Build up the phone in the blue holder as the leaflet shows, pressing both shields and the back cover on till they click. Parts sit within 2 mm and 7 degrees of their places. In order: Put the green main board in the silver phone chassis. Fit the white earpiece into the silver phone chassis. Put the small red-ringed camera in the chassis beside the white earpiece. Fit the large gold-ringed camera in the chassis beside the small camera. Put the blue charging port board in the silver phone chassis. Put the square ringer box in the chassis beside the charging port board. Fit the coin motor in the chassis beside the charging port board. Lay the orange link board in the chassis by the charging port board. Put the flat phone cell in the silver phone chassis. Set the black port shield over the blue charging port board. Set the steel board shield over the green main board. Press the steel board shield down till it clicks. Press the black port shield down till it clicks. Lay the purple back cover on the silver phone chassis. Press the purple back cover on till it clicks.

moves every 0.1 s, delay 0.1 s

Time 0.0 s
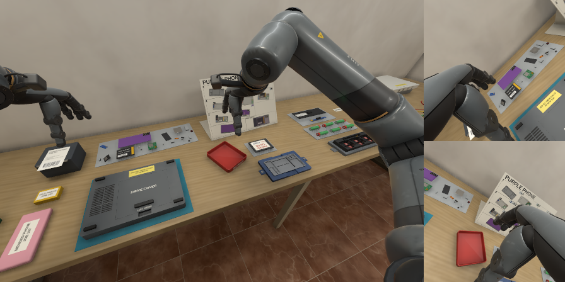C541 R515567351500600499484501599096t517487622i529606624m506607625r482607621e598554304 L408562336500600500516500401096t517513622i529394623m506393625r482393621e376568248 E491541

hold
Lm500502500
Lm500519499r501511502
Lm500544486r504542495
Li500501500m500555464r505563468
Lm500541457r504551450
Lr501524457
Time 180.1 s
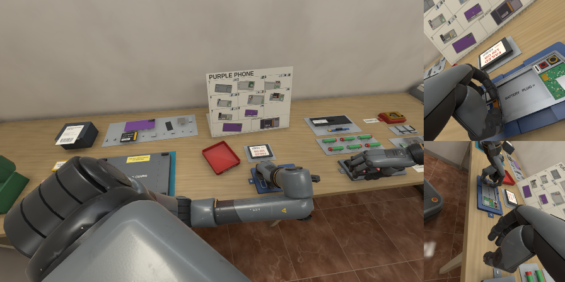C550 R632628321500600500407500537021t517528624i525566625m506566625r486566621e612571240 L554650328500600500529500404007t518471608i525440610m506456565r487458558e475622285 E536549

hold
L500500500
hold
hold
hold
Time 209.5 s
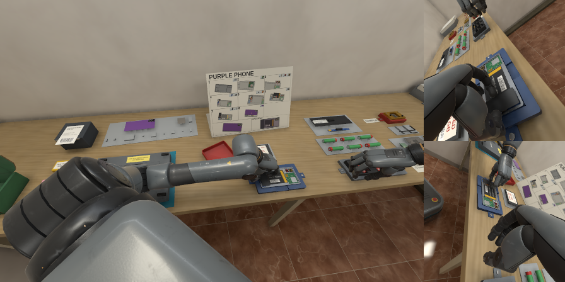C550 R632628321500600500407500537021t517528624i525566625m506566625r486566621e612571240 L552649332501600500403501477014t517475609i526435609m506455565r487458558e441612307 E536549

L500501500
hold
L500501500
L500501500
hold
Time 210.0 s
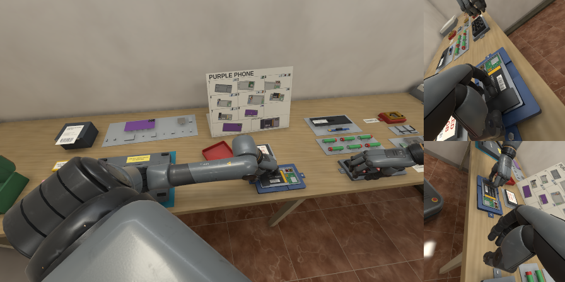C550 R632628321500600500407500537021t517528624i525566625m506566625r486566621e612571240 L552649332501600500403501477014t517475609i526435609m506455565r487458558e442612307 E536549

L500501500
hold
L500500500
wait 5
Li500504498
Lt501498499i500502499
Lt500501500i500499500
hold
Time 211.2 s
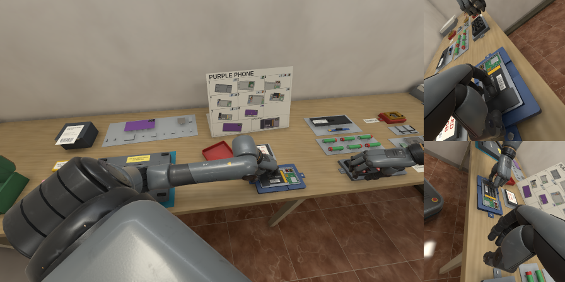C550 R632628321500600500407500537021t517528624i525566625m506566625r486566621e612571240 L552650332501600500403501477014t518475608i526435609m506455565r487458558e442612307 E536549

Lt500502500i500498500
Lt500503500i500497500
Lt500504500i500496500
Lt500505500i501495500m500501504r500501504
Lt500503500m500500506r500501505
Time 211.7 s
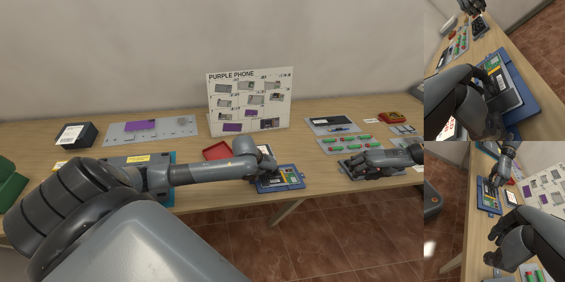C550 R632628321500600500407500537021t517528624i525566625m506566625r486566621e612571240 L552650332501600500403501477021t517480608i526430609m506456566r487458558e442612307 E536549

Lt500500499m500500506r500501505
Lm500500506r500501505
L500498499
L500496499r500500503
L499494500m500500501
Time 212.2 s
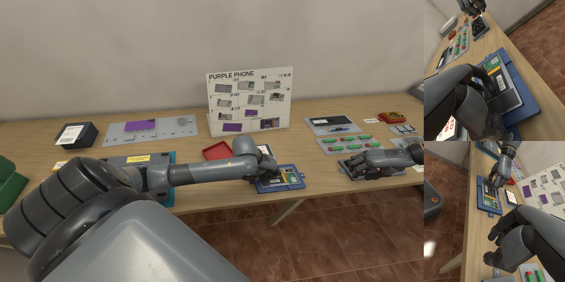C550 R632628321500600500407500537021t517528624i525566625m506566625r486566621e612571240 L552649332501600500403501477022t518480607i526428609m506456574r487460565e442612307 E536549

L499492500m500500501
L500493500
hold
hold
L499499501i500499500
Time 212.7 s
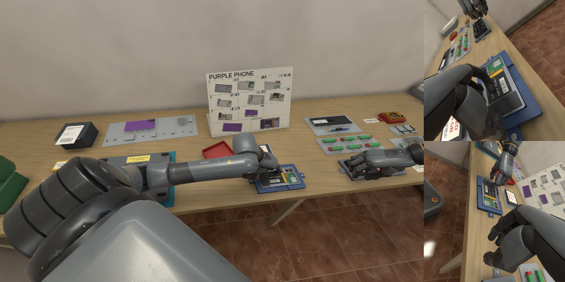C550 R632628321500600500407500537021t517528624i525566625m506566625r486566621e612571240 L552646332501600500403501477022t518480607i526428609m506456575r487460566e442612308 E536549

L494495503500499500500t500506501i501494500
L488490505500497500500t500508504i501491504
L481486509500494501500t500507504
L474483513500491501500
L465484518500488500500
